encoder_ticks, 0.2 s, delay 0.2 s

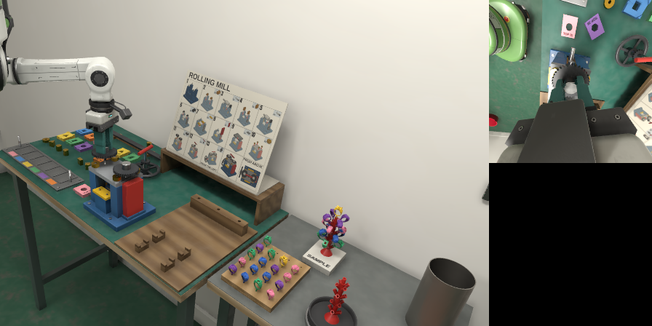R joints -86 72 93 117 -72 -95 -151, 660 159 199, 0 0 -100, 86 51 0, 26. Torso joints 571. Base. Camera 179 -851 741, 66 59 -46, 71 -70 12
1066,2867,3110,3377,1227,966,334,26,571,0,0,2048

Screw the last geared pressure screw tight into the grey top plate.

1065,2864,3113,3376,1231,968,335,0,571,0,0,2048
